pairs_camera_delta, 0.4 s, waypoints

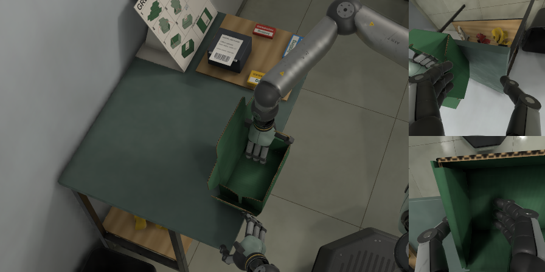R 180 35 1768, 6 49 87, -42 80 -42, 59, tips 0 -40 145, 23 37 146, 0 37 146, -23 37 146. L 89 272 1571, -26 -32 91, -65 75 8, 90, tips 0 55 145, 23 -53 147, 0 -53 147, -23 -54 147. Base. Camera 2371, -5 -51 -86

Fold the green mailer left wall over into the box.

R: position x=+1 y=+6 z=+11 rotation rx=+1.6 ry=+0.8 rz=-0.2 grip=+7 thumb thumb_x=+0 thumb_y=+0 thumb_z=+0 index index_x=+0 index_y=+7 index_z=+1 middle middle_x=+0 middle_y=+7 middle_z=+1 ring ring_x=+0 ring_y=+7 ring_z=+1 | L: position x=-12 y=-37 z=+6 rotation rx=-1.2 ry=+2.7 rz=+1.0 grip=-10 thumb thumb_x=+0 thumb_y=-5 thumb_z=+0 index index_x=+0 index_y=+5 index_z=+0 middle middle_x=+0 middle_y=+5 middle_z=+0 ring ring_x=+0 ring_y=+5 ring_z=+0
